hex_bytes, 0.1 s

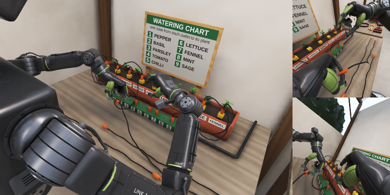R 46 411 686, -48 64 60, -19 -74 64, 22, tips 15 21 124, 15 73 126, 7 43 75, -10 40 66, -21 39 60. L -83 505 702, 9 86 -50, -95 -8 -31, 2, tips 19 -31 108, 19 -53 110, 7 -44 63, -10 -43 57, -22 -42 52. Base. Camera 664, 4 56 83, 100 -8 0

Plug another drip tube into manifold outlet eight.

86580083B800800800C6080080080080080080080080080080080080080080080087276979D7C18918A5FFF800800800800800800800800800800800800800800800800800800
